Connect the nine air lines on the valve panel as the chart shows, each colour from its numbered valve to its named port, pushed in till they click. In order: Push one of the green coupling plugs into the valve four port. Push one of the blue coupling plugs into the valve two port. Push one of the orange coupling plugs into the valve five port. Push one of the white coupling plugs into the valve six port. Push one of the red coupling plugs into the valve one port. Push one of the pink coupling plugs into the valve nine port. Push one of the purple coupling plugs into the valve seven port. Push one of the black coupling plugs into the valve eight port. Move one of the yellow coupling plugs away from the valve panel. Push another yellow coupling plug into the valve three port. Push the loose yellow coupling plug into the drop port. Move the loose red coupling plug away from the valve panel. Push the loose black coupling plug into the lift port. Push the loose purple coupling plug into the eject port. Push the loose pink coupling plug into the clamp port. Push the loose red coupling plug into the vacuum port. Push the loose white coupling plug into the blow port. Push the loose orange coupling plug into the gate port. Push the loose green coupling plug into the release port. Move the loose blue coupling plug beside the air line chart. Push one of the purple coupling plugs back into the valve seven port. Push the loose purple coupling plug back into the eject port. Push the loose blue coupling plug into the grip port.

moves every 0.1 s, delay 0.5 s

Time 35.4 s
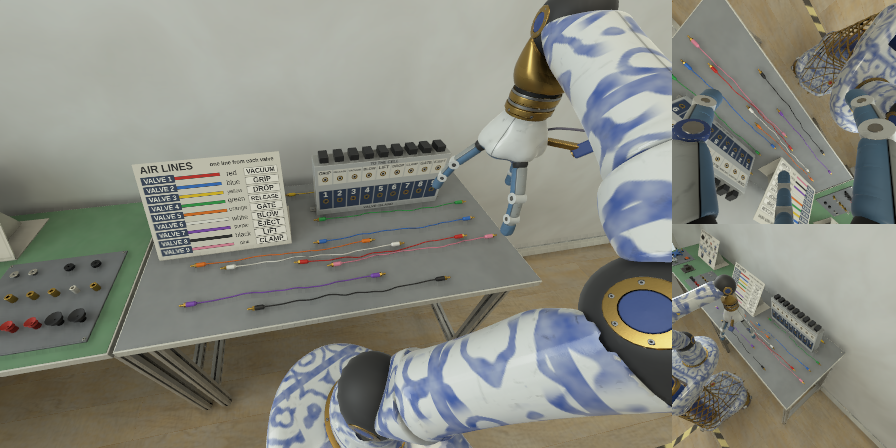C546 R568578346499600500417499444142t500418647i571541647m429541647e556542271 E466546

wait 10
R500497500
R500490500e500491500
R500482500e500482500
R500479500e500477500
R500481500e500479499
R500488500e501487499
hold
hold
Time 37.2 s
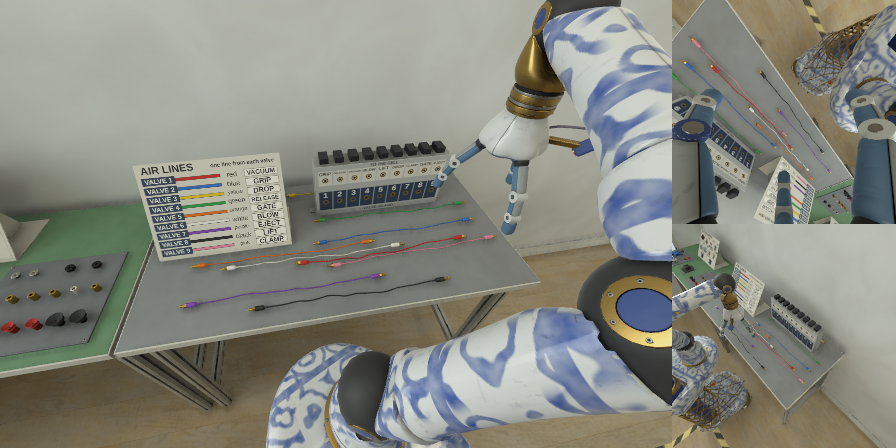C546 R568578346499600500417499443142t500418647i571541647m429541647e556543271 E466546

hold
hold
hold
B499497498
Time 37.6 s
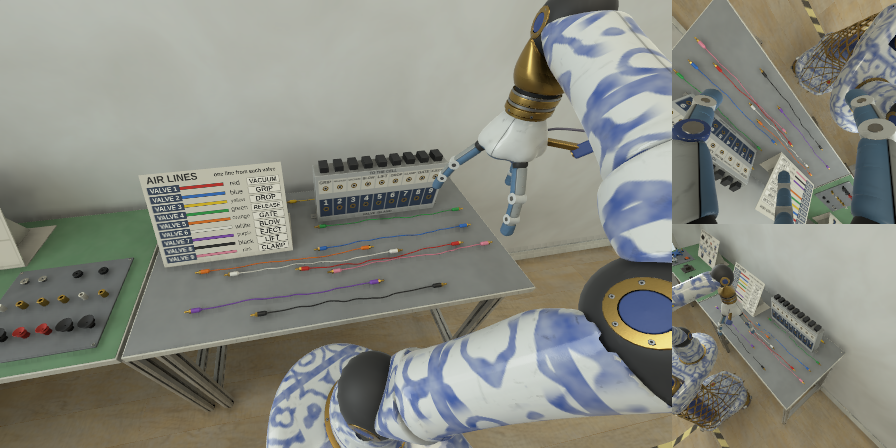C546 R568579346499600500417499444142t500418647i571541647m429541647e556542271 E466546

B498492494
B497486488
B496480484
B495474480
B494469476
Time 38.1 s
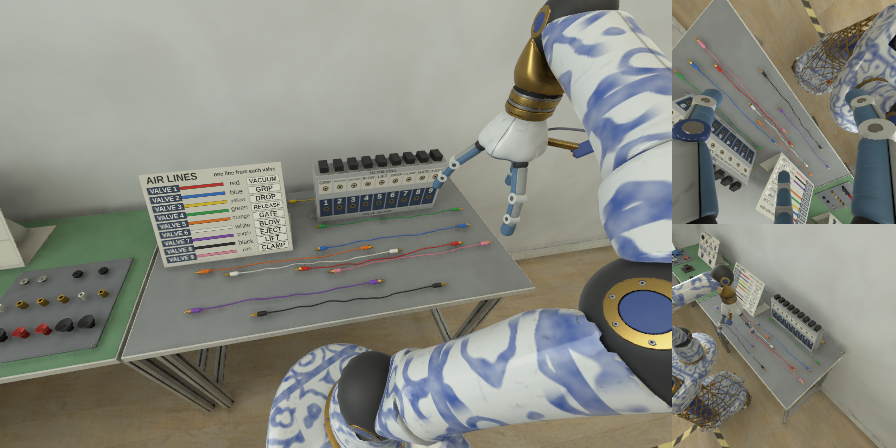C546 R568578346499600500417499444142t500418647i571541647m429541647e556542271 E466546

B493465472
B491461469
B490458466
B490455464
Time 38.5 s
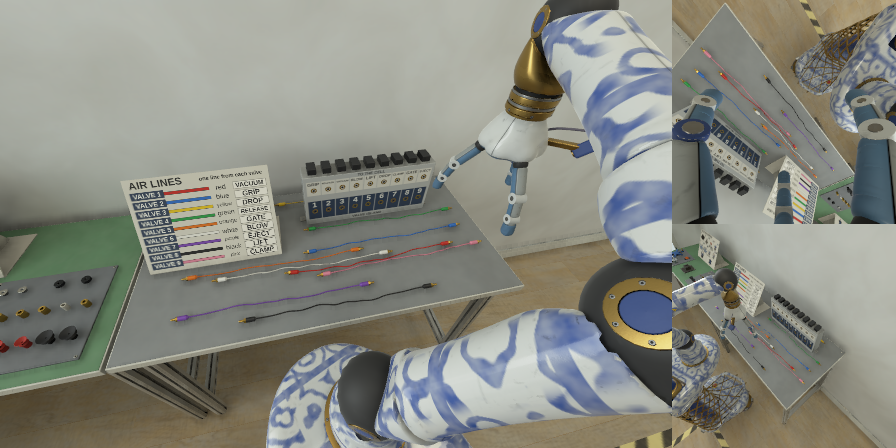C546 R568578346499600500417499444142t500418647i571541647m429541647e555542270 E466546

B490454463
B489453463
B489453462
B490454463
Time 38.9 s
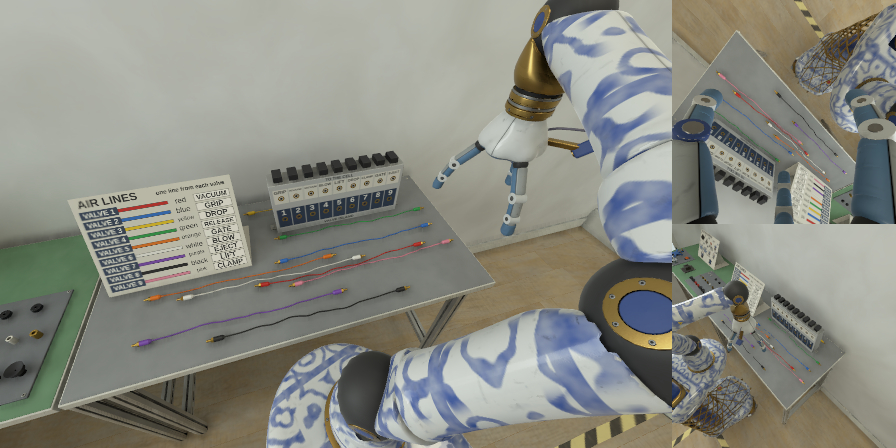C546 R568578346499600500417499444142t500418647i571541647m429541647e554542270 E466546

B490455464
B490457466
B491461469
B492464471
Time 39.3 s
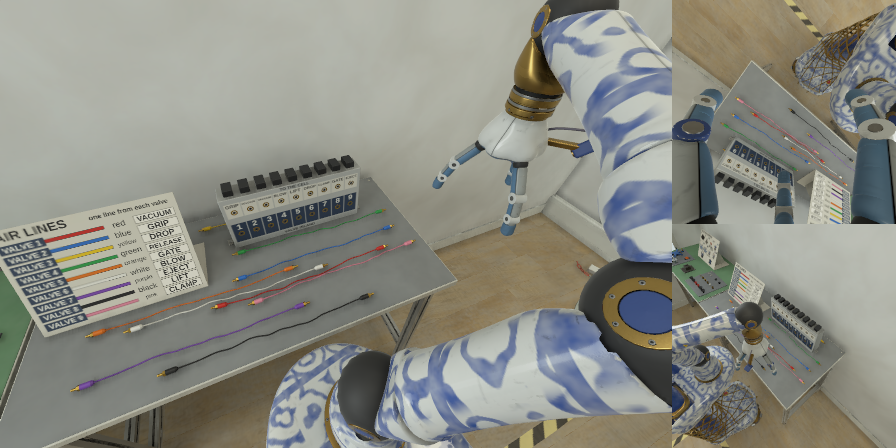C546 R568578346499600500417499444142t500418647i571541647m429541647e554542270 E466546

B493469475
B495474479
B496479484
B497484488
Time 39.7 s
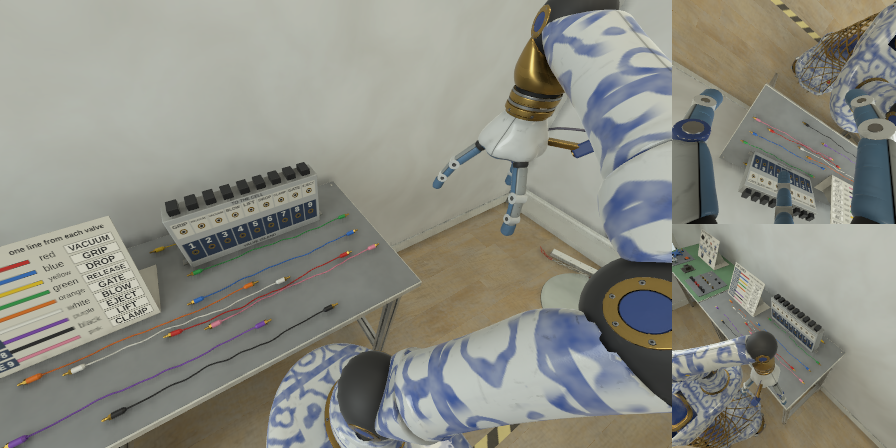C546 R568579346499600500417499444142t500418647i571541647m429541647e554542270 E466546

B498491493
hold
hold
hold
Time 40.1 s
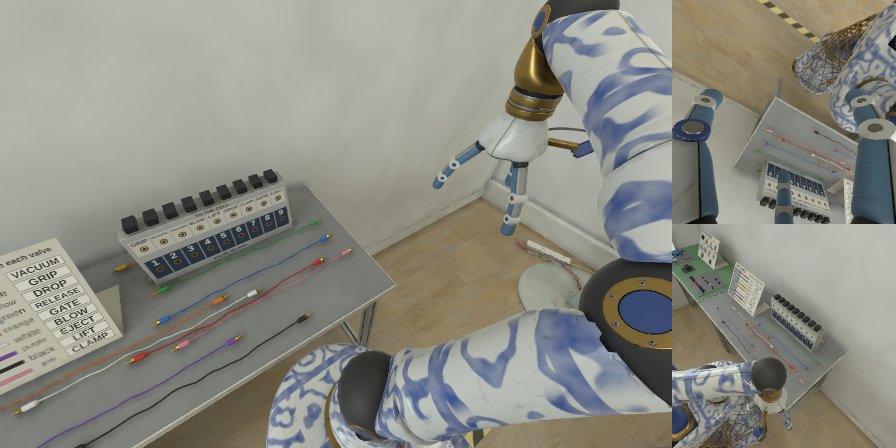C546 R568578346499600500417499444142t500418647i571541647m429541647e555542270 E466546

hold
E504500
E524501
E555504
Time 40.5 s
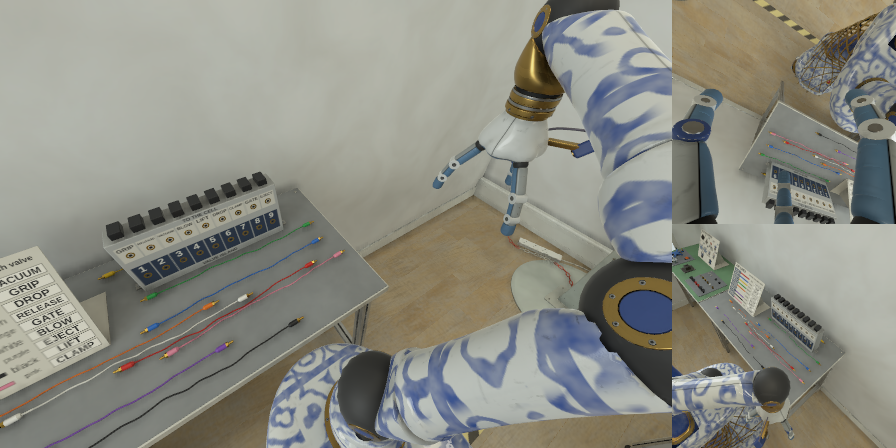C546 R568578346499600500417499444142t500418647i571541647m429541647e556542271 E466546

E587506
E606507
E607507
E586505
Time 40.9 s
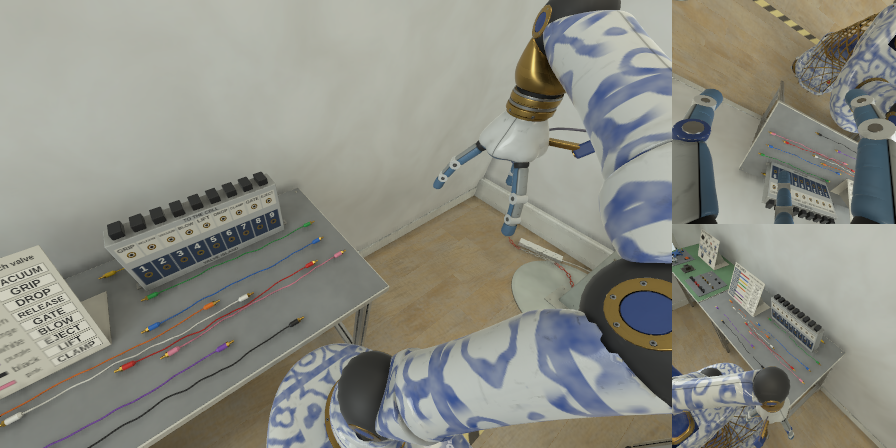C546 R569578346499600500417499444142t500418647i571541647m429541647e556542270 E466546

E553503
hold
hold
hold
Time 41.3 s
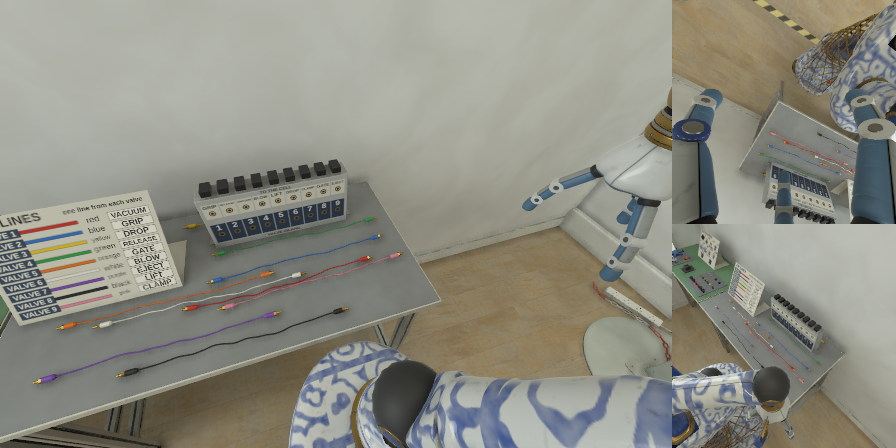C547 R604578316499600500403499475142t500418647i571541647m429541647e566542250 E486547

hold
hold
hold
R497504508501506496500t500504500i497498500m503498500
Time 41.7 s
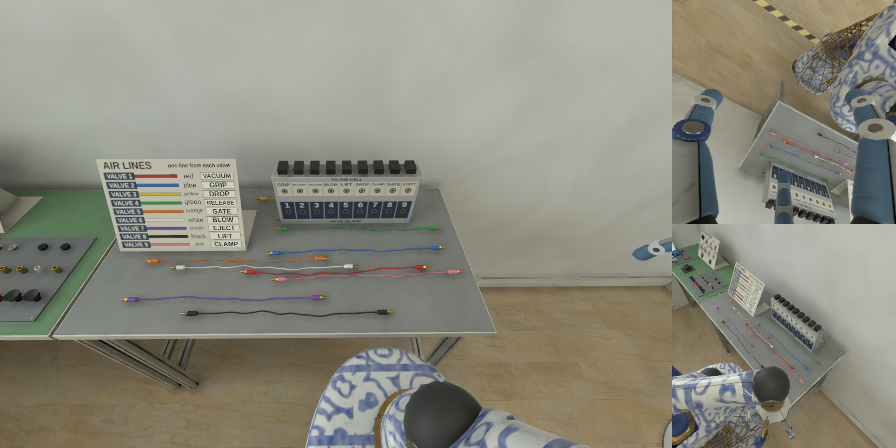C548 R621578290499600500400499499142t500418647i571541647m429541647e569541234 E500548

R494509517503512492500t500505500i496498500m504498500
R491513525505518488500i496498500m504498500
R489515530506522485500t500504500i496498500m504498500
R488517534507525484500i497498500m503498500
R487518536507526483500t500503500i497498500m503498500
R488519537507526483500t500503500i497498500m503498500
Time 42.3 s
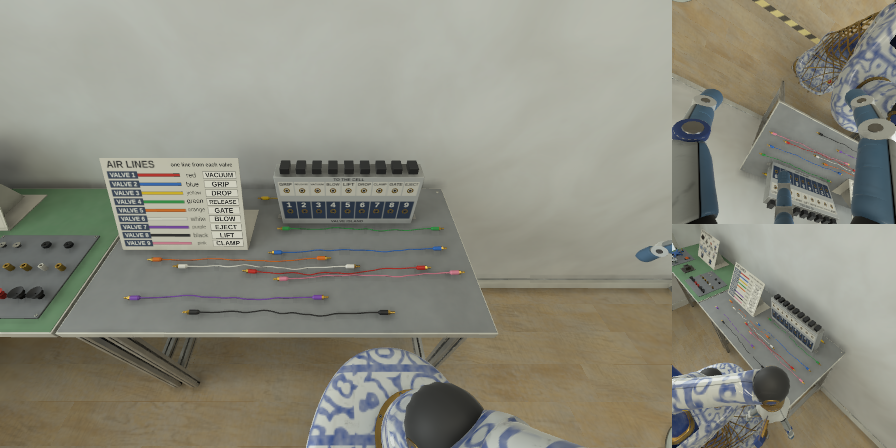C548 R621578291501600501400501502142t500419647i570540647m430540647e567541234 E500548

R488520537508525483500t500503500i497498500m503498500
R488521537512524483500t500503500i497498500m503498500
R487523536515523483500t500503500i497498500m503498500
R487525535517521483500t500503500i497498500m503498500
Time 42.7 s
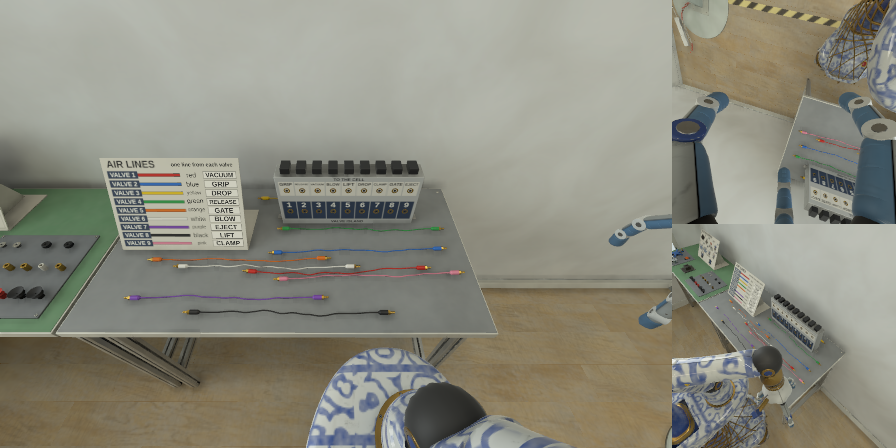C548 R617585303522597504408519533133t500425647i564537647m436537647e557537235 E500548

R487526537518520483500t500503500i497498500m503498500
R488526537519520483500t500503500i497498500m503498500
R488527537519520483500t500503500i497499500m503498500
R488528538520519486500t500503500i497499500m503499500
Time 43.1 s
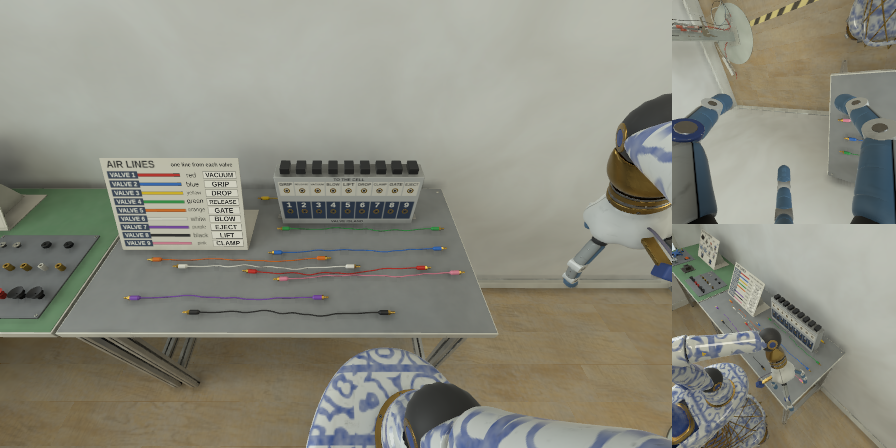C548 R613593318547588502434534567124t500429647i560535647m440535647e548533244 E500548

R487529539521519490500t500503500i497498500m503499500
R489529537522517502500t500503500i497498500m503498500
R490529535523513513500t500503500i497498500m503498500
R492528533524510518500t500503500i496498500m503498500
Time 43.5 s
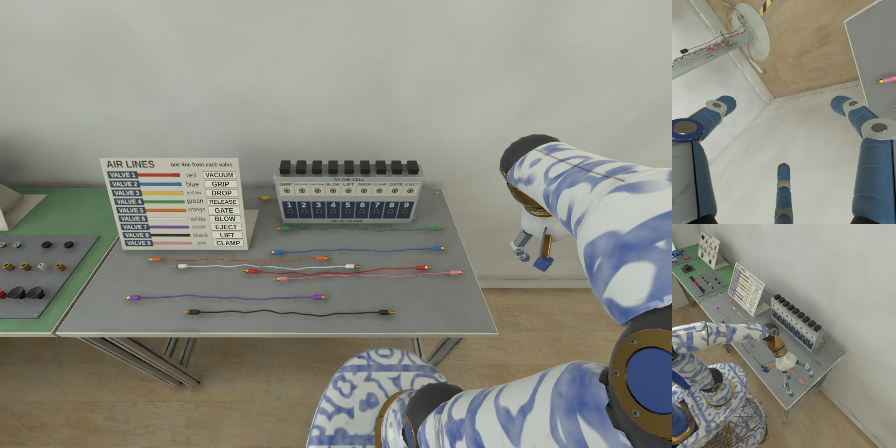C548 R609603333568573504466527590116t500433647i557532647m443532647e543531257 E500548

R492528534525510520500t500503500i496498500m504498500
R491528534524510520500t500503500i496498500
R491529533524510521500t500503500i496498500m504498500
R491531533523510521500t500503500i496498500m504498500
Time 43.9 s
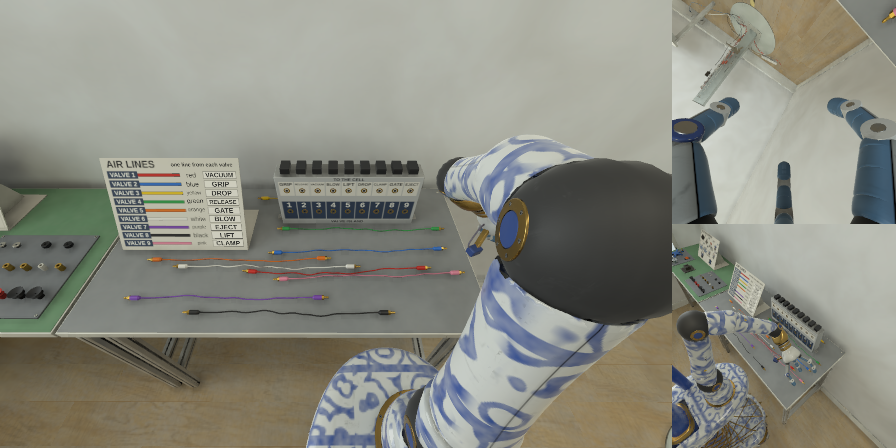C548 R604615349577563502495502600108t500437647i554531647m447531647e540533280 E500548

R492533534522511522500t500503500i496498500m504498500
R492537535518513524500t500503500i496498500m504498500
R493540535515513526500t500504500i496498500m504498500
R493541535514513527500i496498500m504498500
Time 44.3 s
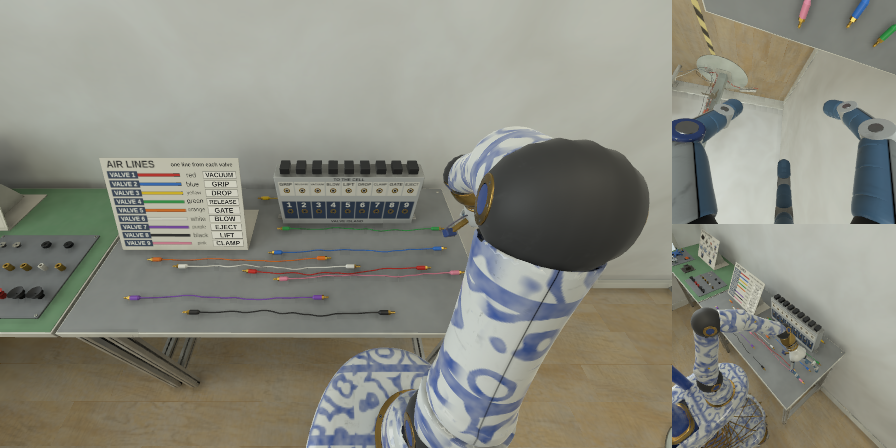C548 R600628363560578515515470594099t500441647i549528647m450528647e540535289 E500548

R493540534514513527500t500503500i496497500m504497500
R493539532513513526500t500504500i496497500m504497500
R493536530513512524500t500504500i496497498m504497499
R495529525511509520500t500505500i496498497m504498497
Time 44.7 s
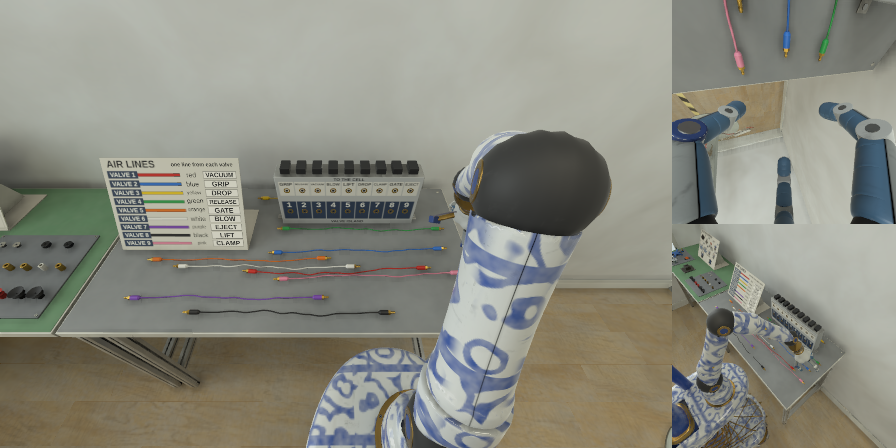C548 R595643378539587531543454577090t500444647i545526647m455526647e545539299 E500548

R497520518508507515500t500505499i496498495m505498495
R499509510505504508500t500505499i495498494m505498494
R500502504503501503500t500505497i496498494m504498494
Rt500505495i496498494m504497494
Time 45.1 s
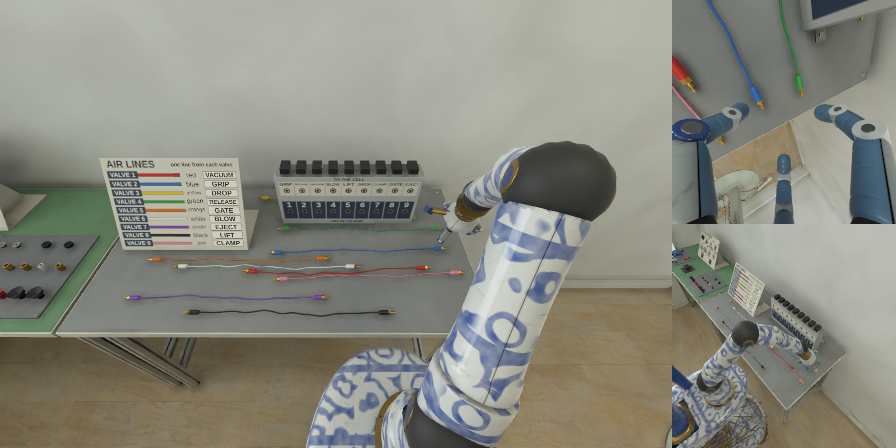C548 R591661392513590542573463558080t500449647i540523647m459523647e562549310 E500548

Rt500505494i496498494m504497494
R500500500t500505495i496497495m504497495
Rt500505494i496497496m504498496
Rt500504495i496497498m504498498
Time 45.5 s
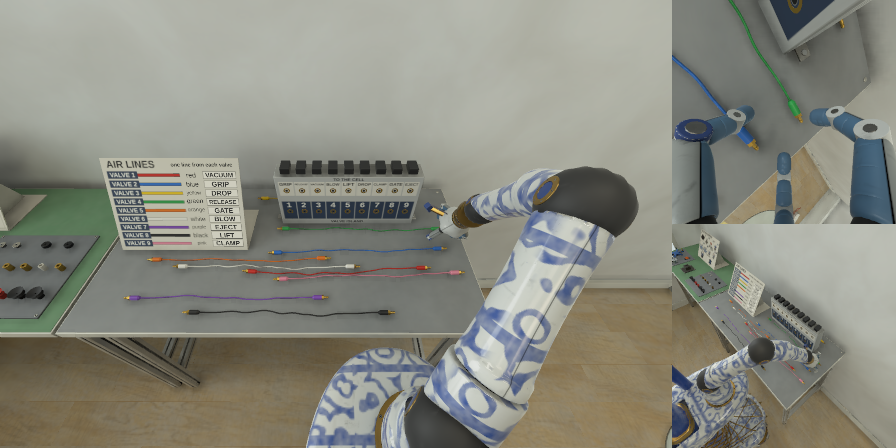C548 R589670400499586550585474545067t500455646i534520642m466520642e577559312 E500548

Rt500503496i496498500
Rt500503497i496498500m504497500
Rt500504498i496498500m504498500
Rt500504499i496498500m504498500
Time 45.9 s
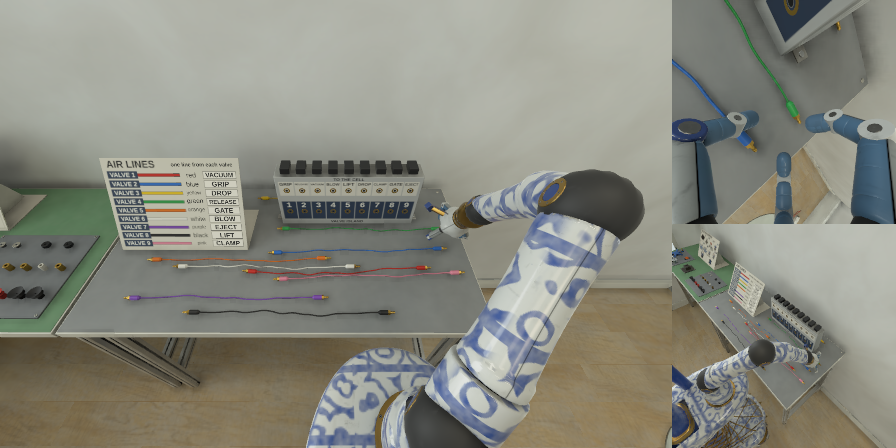C548 R589670401498586551585474545053t500462640i529517634m471516634e578559312 E500548

Rt500504499i496498500m504498500
Ri496498500m504497500
Rt500506500i496498500m504497500
Ri496497500m504498500
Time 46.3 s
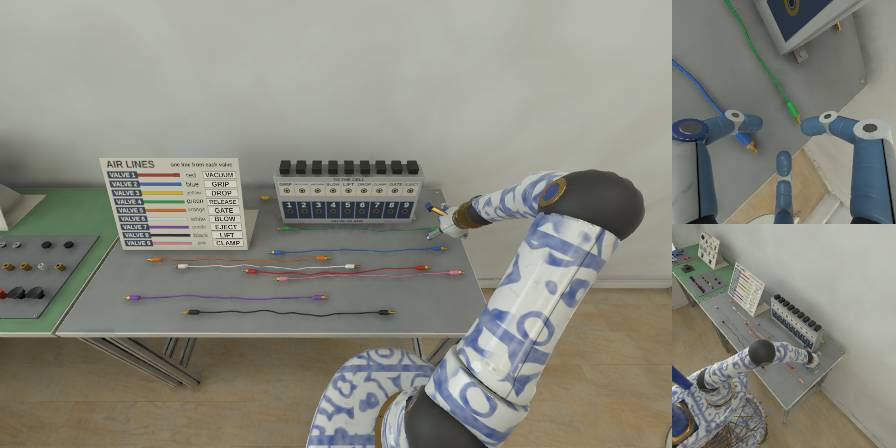C548 R589670401498586551585474545043t500467634i524514633m475514633e578559312 E500548

Rt500505500i496497500m505498500
Rt500504500i496497500m505498500
Rt500505500i496498500m504497500
Rt500505500i495498500m504497500
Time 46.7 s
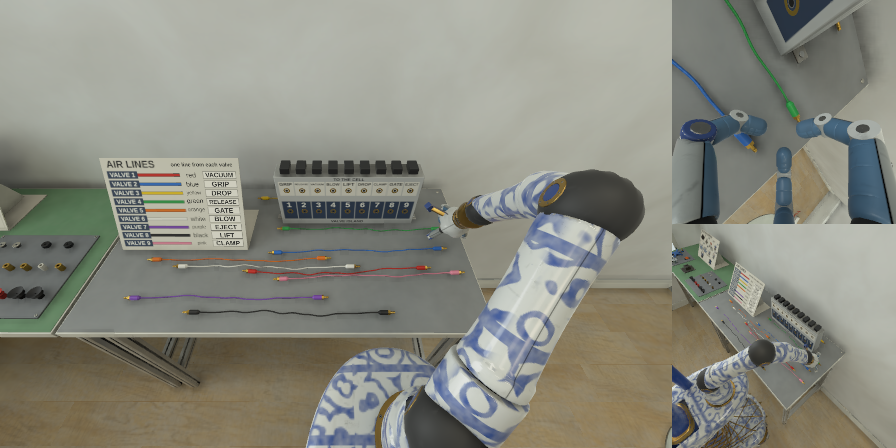C548 R589670401498586551585474545033t500472633i519511633m480511633e578559312 E500548

Rt500505500i495498500m504497500
Rt500505500i496498500m504498500
Rt500505500
Rt500505500
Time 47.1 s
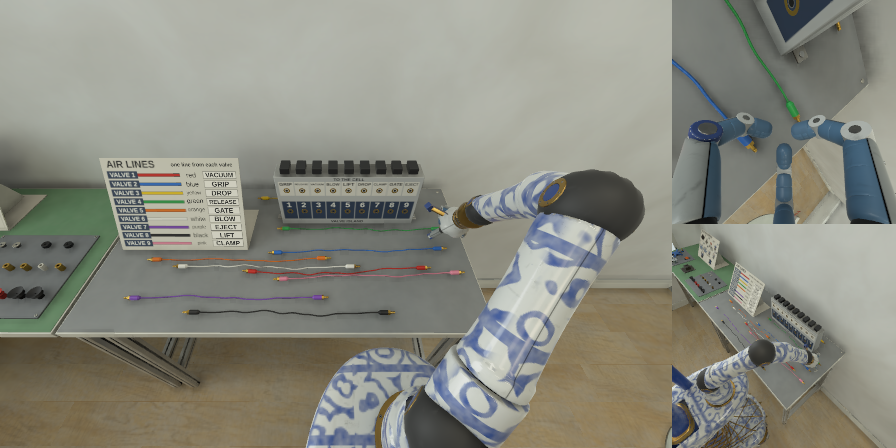C548 R589670401498586551585474545021t500478633i515508633m485509633e578559312 E500548

Rt500503500
Rt500503498i495497497m505497497
Rt500502500i498498500m501500500
Ri509505508m499500500
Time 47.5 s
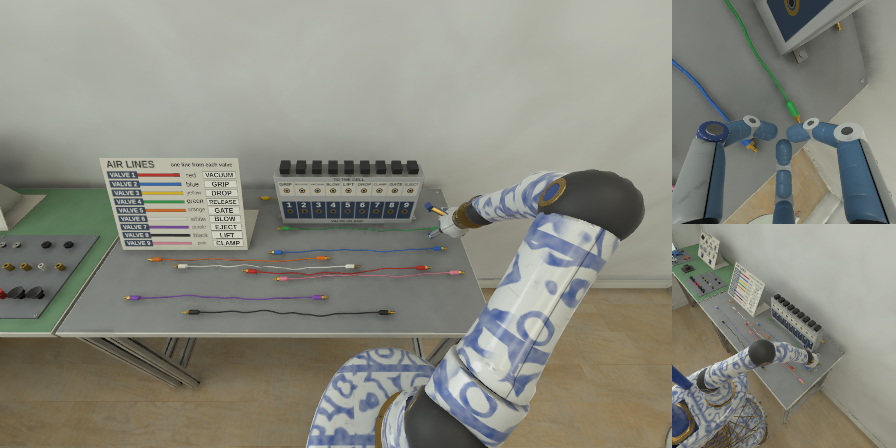C548 R589670401498586551585474545010t500484633i510506633m490505633e578559312 E500548

Ri516510510
Ri516510509
Ri513508507
Ri509505505
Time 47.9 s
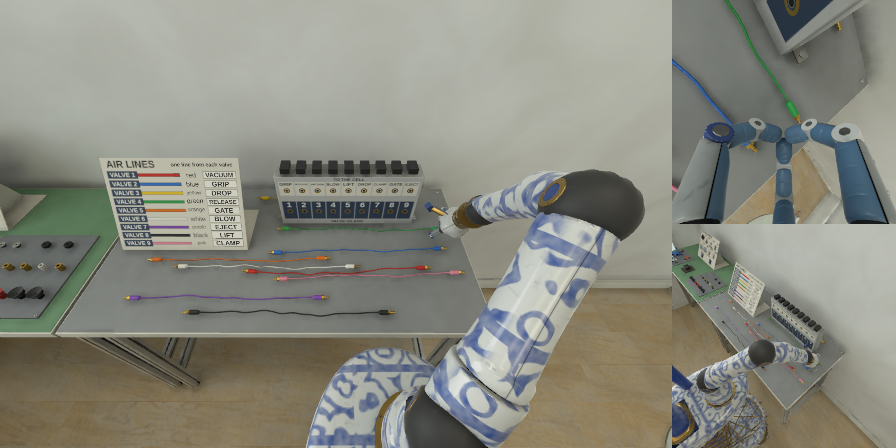C548 R589670401498586551585474545003t500489632i508505632m492504632e578559312 E500548

hold
hold
hold
hold
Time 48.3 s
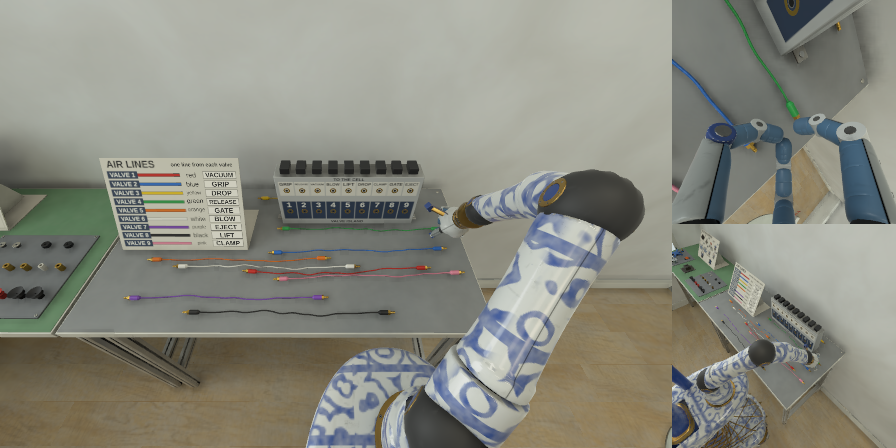C548 R589670401498586551585474545012t500490633i520512641m492504632e578559312 E500548

R502506507
R504513514
R505517518
R504517517
R504519515
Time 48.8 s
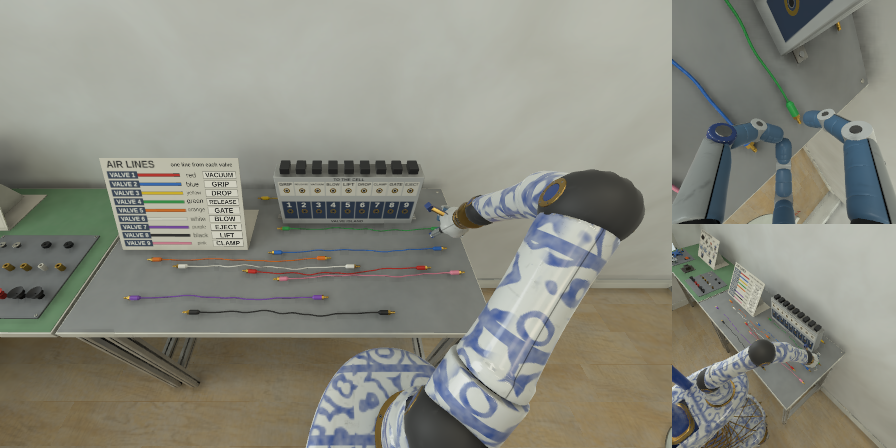C548 R589670401498586551585474545019t500490633i529517646m491504632e578559312 E500548

R504521512
R502519507
R500515502
R499508500
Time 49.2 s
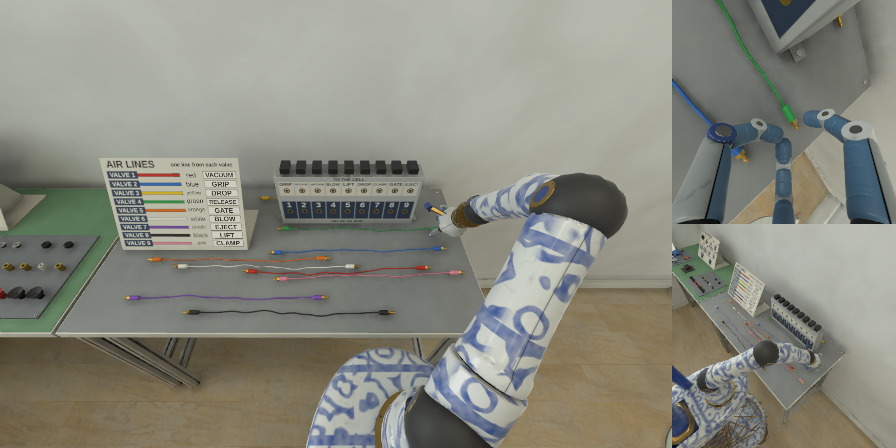C548 R590675405498586551585475546019t500490633i529517646m491504632e579564316 E500548

hold
hold
hold
hold
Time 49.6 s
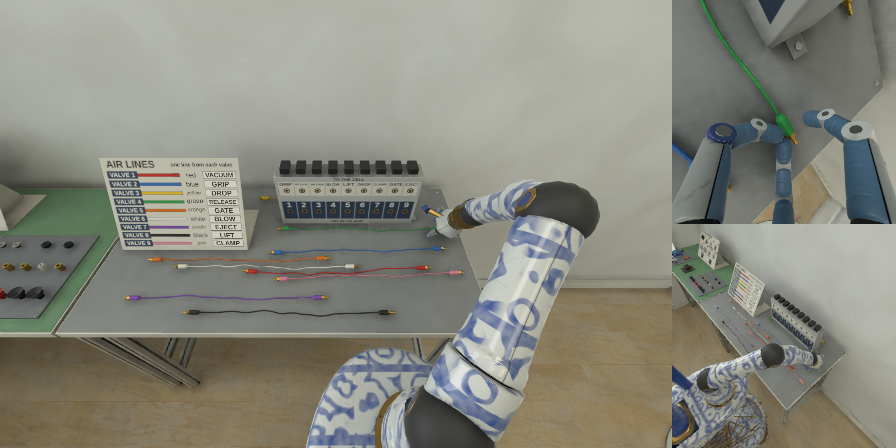C548 R592683410498586551585475546019t500490633i529517646m491504632e581572322 E500548

R500500501
hold
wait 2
Ri493496502
hold
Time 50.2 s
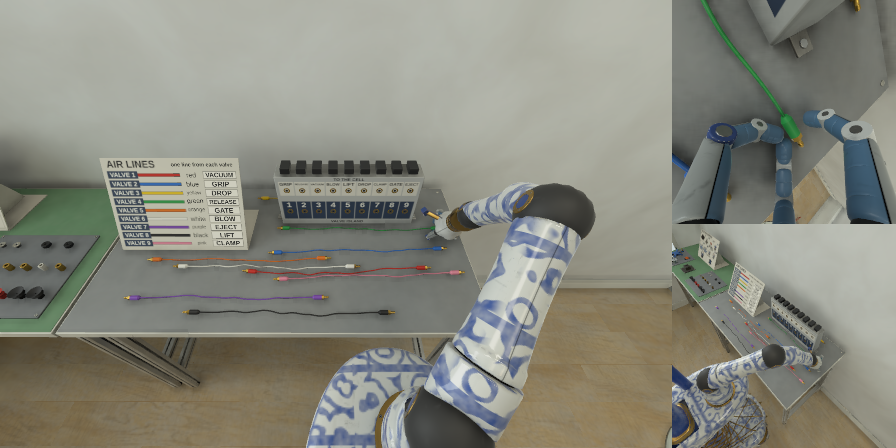C548 R592685410499586551585474546019t500491633i529517646m492505632e581573323 E500548

Ri493496502
Ri493495501
Ri491495500
Ri490494499
Ri489494497
Ri488493496
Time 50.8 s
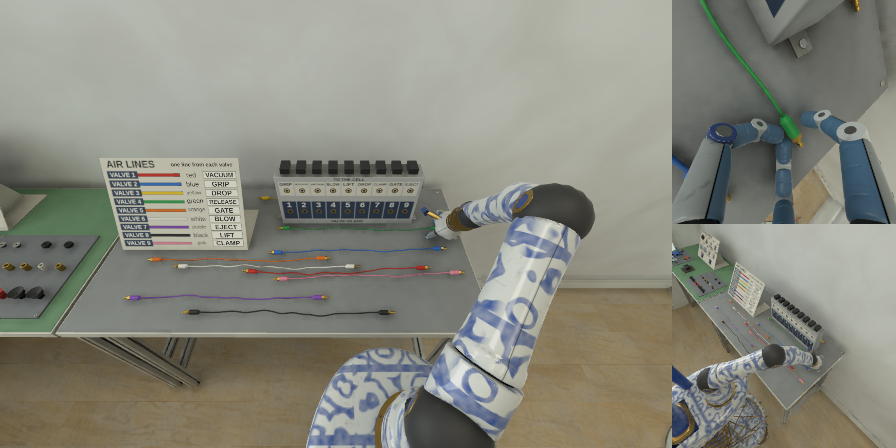C548 R592685411499586551585474546016t500491633i525514648m492504632e581573323 E500548

Ri488493495
hold
hold
R500489494
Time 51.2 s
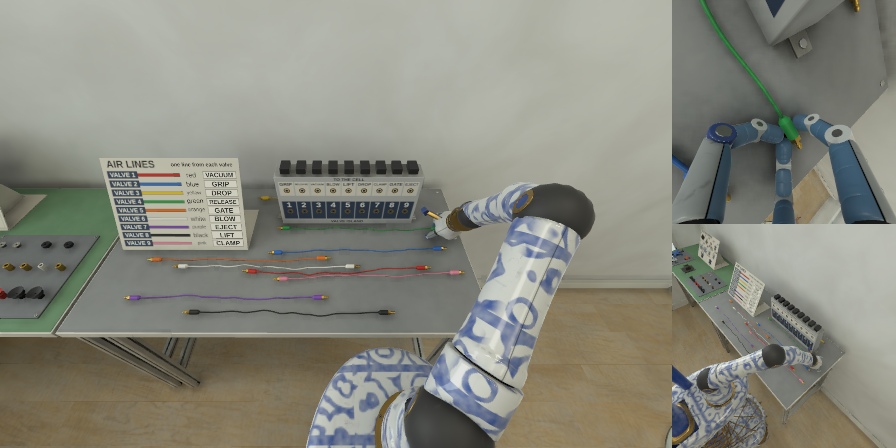C548 R592684411499586551585474546010t500490633i517510649m492504632e581573322 E500548

R500476489m501501500
R498465483500498500500
R496462477499496500500
R495462472499494500500
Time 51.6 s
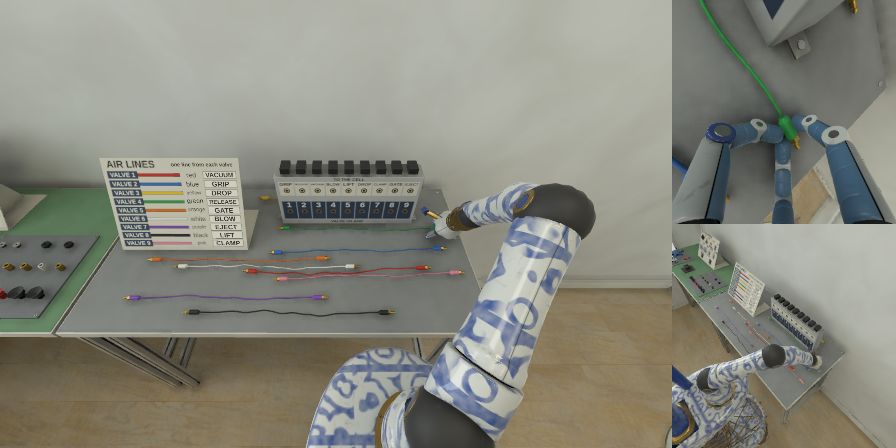C548 R592684411499586552585474545009t500490633i516509650m491504632e581573322 E500548

R493464470499493500500
R492466469499492500500
R492466468498491500500
R492466468498491501500
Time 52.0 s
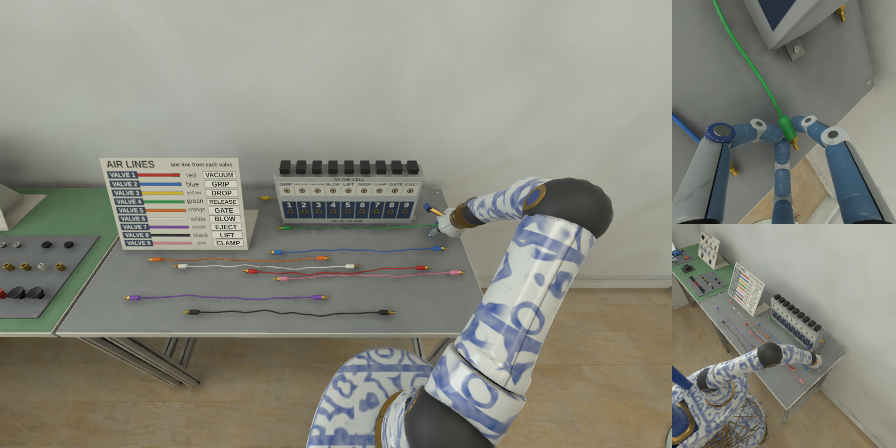C548 R591676407498585552585474546009t500490633i514509649m491503632e580566317 E500548

R491467468499492501500
R492466467499492500500
R492467468499491500500
R493471472498488501500
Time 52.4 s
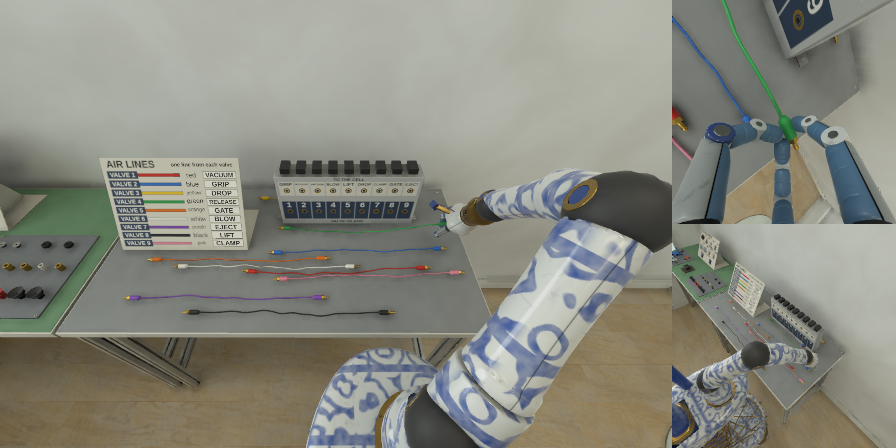C548 R588661394494586551580474554009t500490633i514509649m491503632e579553303 E500548

R496478480498485501500
R503498501499485501500
R509519522499487501500
R513532533500489501500
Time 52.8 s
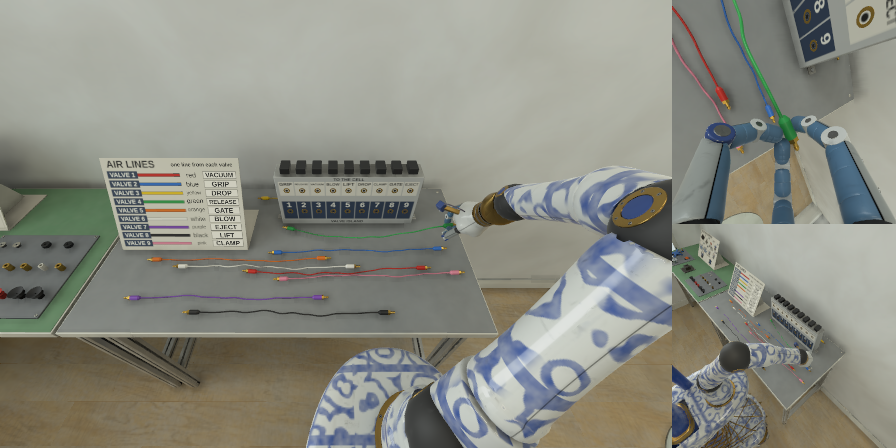C548 R585647381489586549573474563008t500490633i514509649m491503632e575543288 E500548

R512533534500491501500
R512531533501492500500
R512531534501492500500
R512532534501491500500
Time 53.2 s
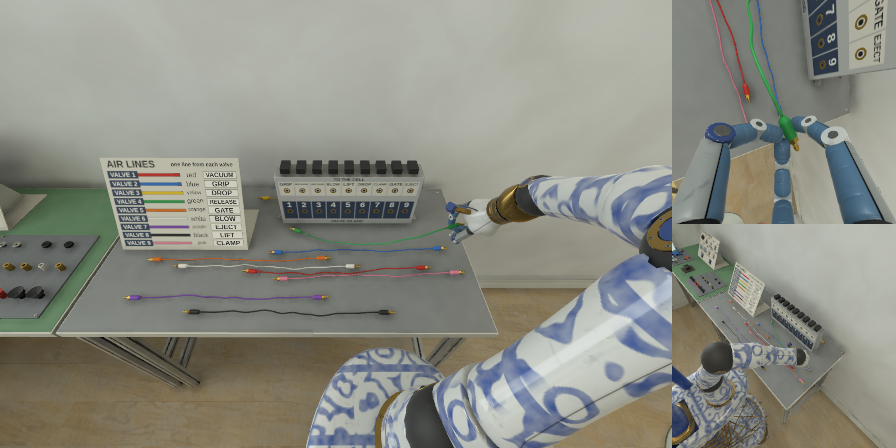C548 R583639374480587545561475575008t500490633i514509649m491503632e575541281 E500548

R512532533502491500500
R512533533502492500500
R512534531502493500500
R511537528502494500500
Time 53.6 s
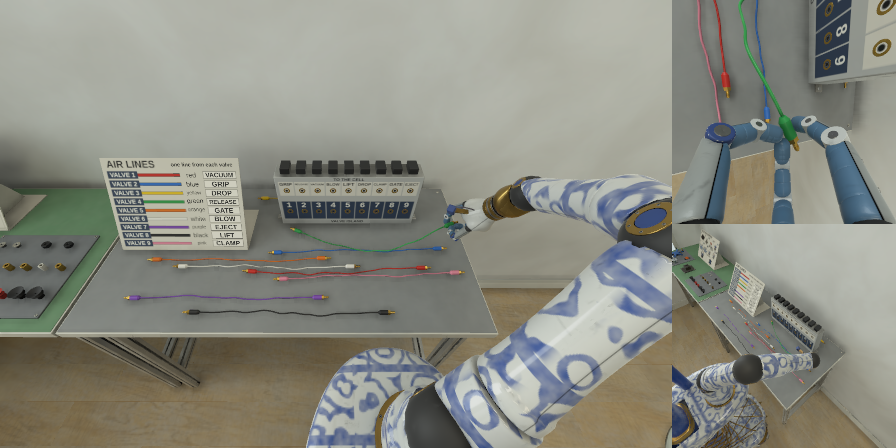C548 R588652387472587541549477584008t500490633i514509649m491503632e588555295 E500548

R509537522502495500500
R505532513501497500500
R502525505
R500514500
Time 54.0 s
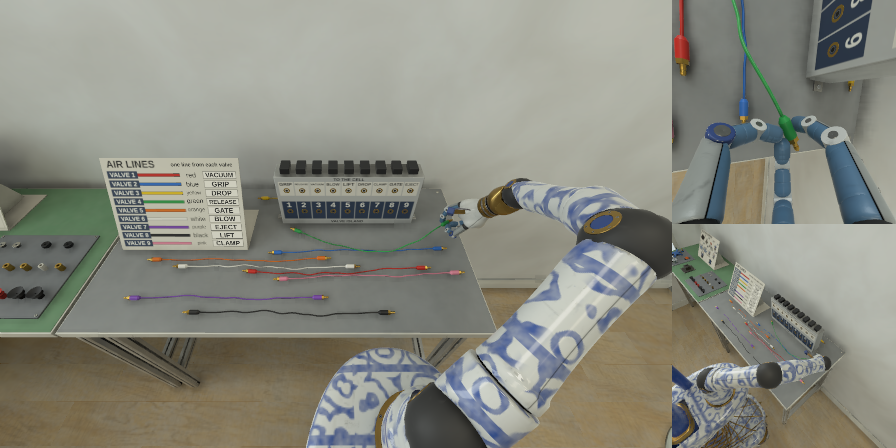C548 R592666401466586537538476589008t500490633i514509649m491503632e596573308 E500548

hold
hold
hold
Ri508504500
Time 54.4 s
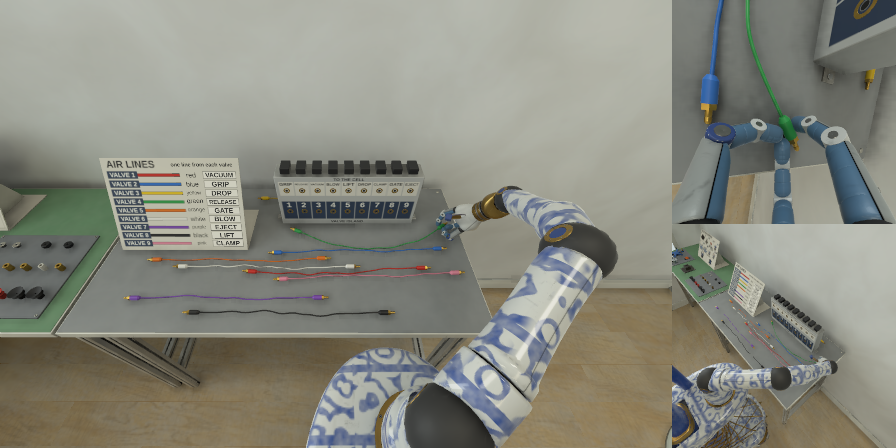C548 R596680410463586535531476592008t500490633i514509649m491503632e598591318 E500548

Ri507504499
Ri507504499
Ri509505500
Ri509505500
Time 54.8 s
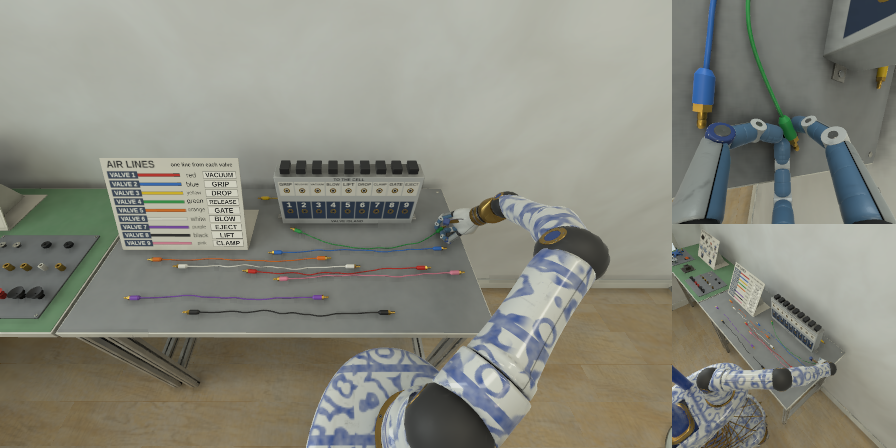C548 R596684410463586536531475592008t500490633i514509649m491503632e598593319 E500548

Ri507504499
Ri504502498
hold
Ri501500499
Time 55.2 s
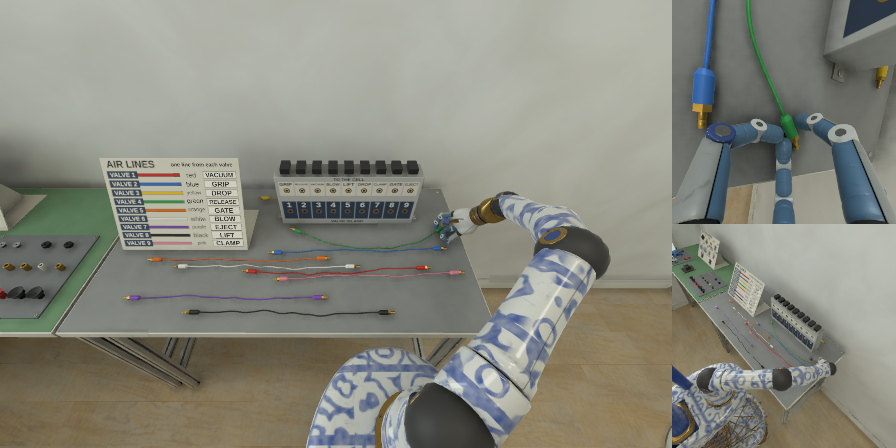C548 R596684410463586536531475592012t500490633i520512649m492505632e598593319 E500548

hold
hold
R500488501t500488500i489494486m490506501
R500476501
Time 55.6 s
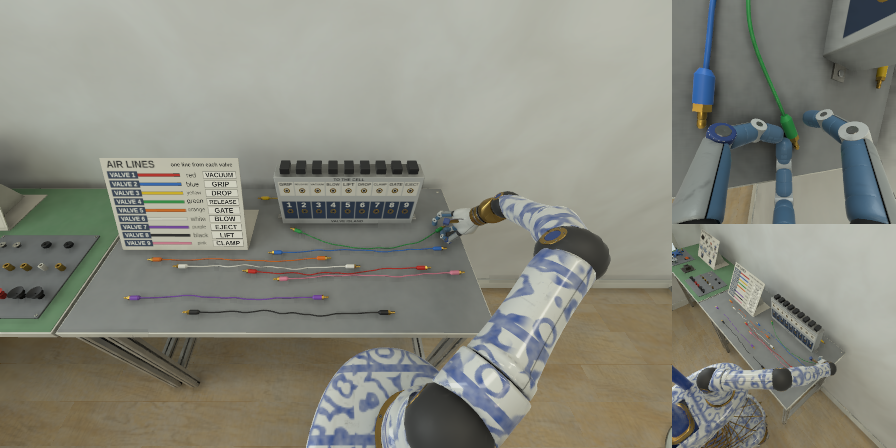C548 R596684410463586536531475592019t500490633i528517648m492505632e598593318 E500548

R500468500
R500467500m496502500
R500470501501500500500e499485493
R499476501e500489494
R500487500
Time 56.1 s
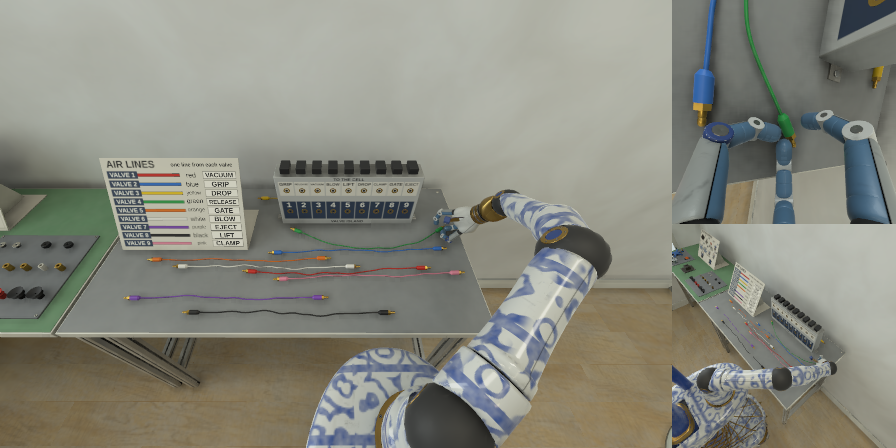C548 R596681410463586536531475592021t500484633i522513640m488507632e598592318 E500548

R500495500
hold
hold
R490498492500499500500
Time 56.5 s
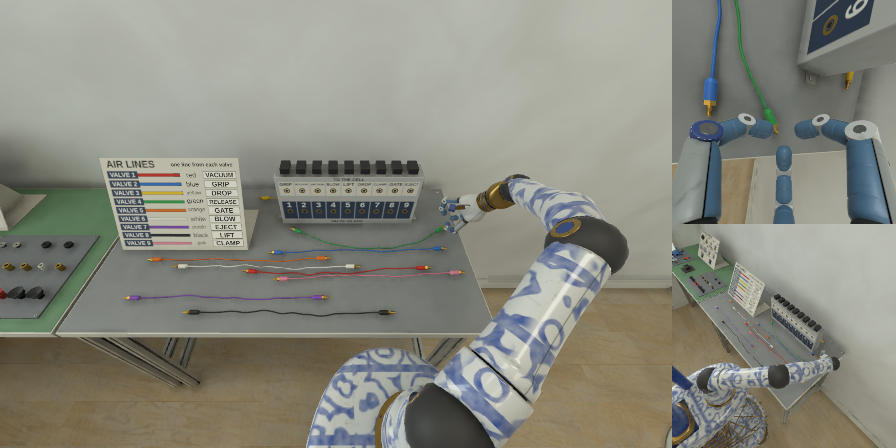C548 R596668410464586537531474591026t500478633i518511633m482510633e597584316 E500548

R479496482500498500500
R468494472500497500500
R462494466500497500500
R458494462500497500500
R455493462499496500500
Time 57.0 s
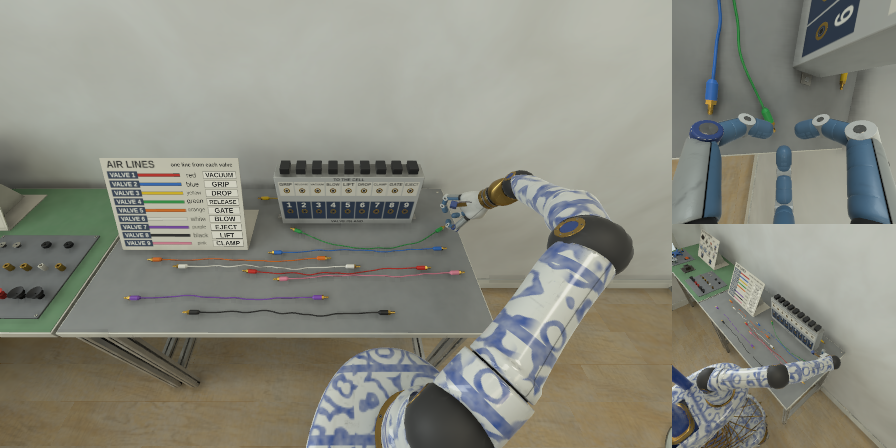C548 R596666410463586537531474591027t500478633i518511633m482510633e596583315 E500548

R451494466499496501500
R446495473499495501500
R443497483500495501500
R440499492500495501500
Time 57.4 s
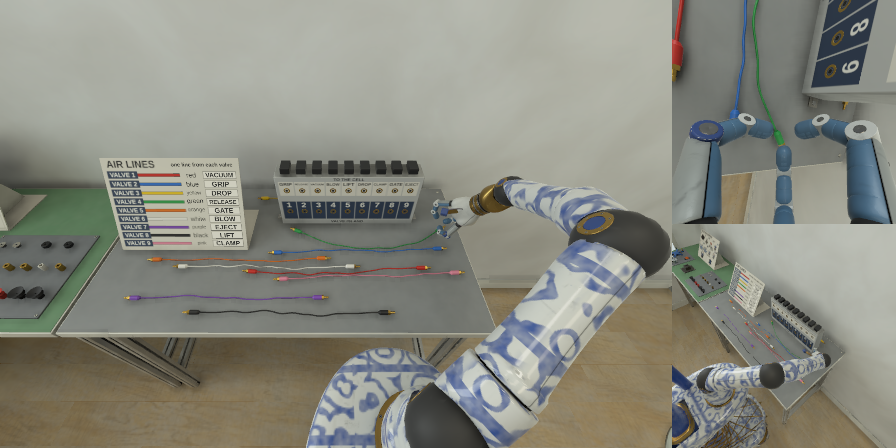C548 R584664400463585536528473592027t500478633i518511633m482510633e595571308 E500548

R440500497499495501500
R441500499499495501500
R439499499500496501500
R439499499500496501500
